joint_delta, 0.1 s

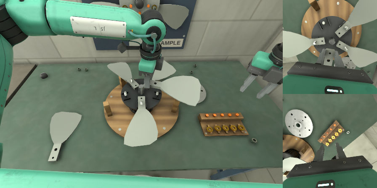R joints 110 74 -93 125 -76 100 85, 435 -353 206, 0 1 -100, -54 -84 0, 40. L joints 107 18 -99 104 -75 84 -19, 501 -8 168, 0 1 -100, 97 -22 -1, 30. Torso joints 607. Base. Head 3 50. Camera 132 1 532, 64 3 -77, 5 -100 0

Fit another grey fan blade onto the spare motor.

R501499501501501501502500 L497499493500492486495471 B500500500 E499500
